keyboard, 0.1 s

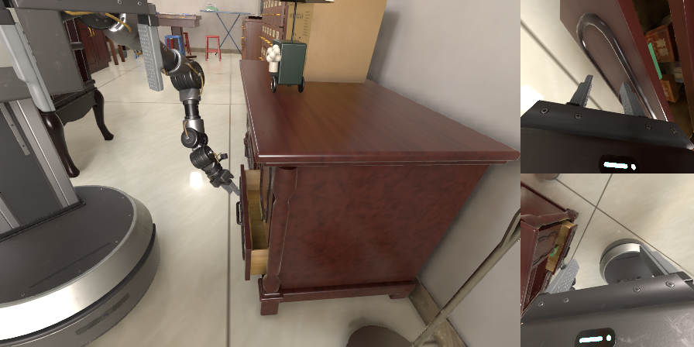R -173 78 287, 0 100 0, -63 0 -78, 110. L -82 638 828, 56 82 6, 65 -40 -65, 50. Camera 720, 3 55 84, 100 -5 0

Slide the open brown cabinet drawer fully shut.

L> d14 f1 w1 l1
